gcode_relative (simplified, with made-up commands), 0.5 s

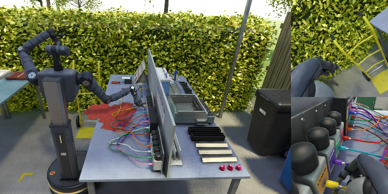R 253 -748 67, -3 -59 -81, -100 6 0, 0, tips 15 37 123, 16 60 125, 6 44 69, -10 40 61, -21 39 55. L 531 143 589, 0 0 -100, -100 0 0, 96, tips 15 12 123, 21 -106 124, 4 -106 125, -13 -107 122, -28 -104 102. Base. Camera -1543 -630 1081, 89 -7 -45, -6 -100 4

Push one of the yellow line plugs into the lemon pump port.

T1 G91 G1 X5.4 Y-18.0 Z1.4 A0.2 B0.1 C-7.9 S0.0
T1 M100 (thumb) 1.0 -0.2 0.3
T1 M100 (middle) 0.1 0.2 -4.6
T1 M100 (ring) 0.2 0.8 -3.7
T1 M100 (little) -0.5 1.0 -2.3
T2 G91 G1 X-0.6 Y5.2 Z-0.2 A-0.2 B0.0 C0.0 S96.0
